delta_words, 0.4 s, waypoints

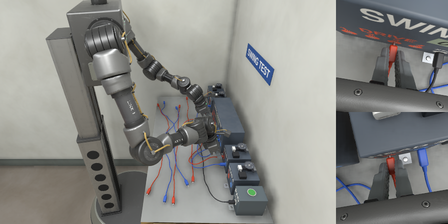R 228 760 740, 42 91 -2, -3 -1 -100, 11. L 234 759 1051, 50 87 -1, -3 1 -100, 11. Base. Camera 1590, -2 56 83, 100 3 0

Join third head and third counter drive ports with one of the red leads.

R right 14 up 1 tipright 1 close 11 L right 15 near 1 tipright 1 close 11 B500500500
